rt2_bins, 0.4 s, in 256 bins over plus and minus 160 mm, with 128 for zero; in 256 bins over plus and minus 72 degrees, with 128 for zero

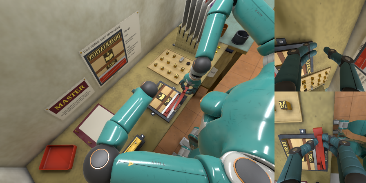R 293 -111 79, 8 -6 -100, -100 0 -8, 7, tips 0 -12 145, 12 11 146, -12 12 147. L 475 111 94, 40 -11 -91, 92 1 40, 17, tips 0 18 145, 12 -16 147, -12 -17 147. Base. Camera 214 351 740, 39 -35 -85, -76 -64 -8

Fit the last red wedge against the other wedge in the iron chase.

0 129 135 119 123 133 122 255 128 128 128 128 128 128 128 128 128 128 128 128 128 128 128 220 128 128 128 128 128 128 128 128 128 128 128 128
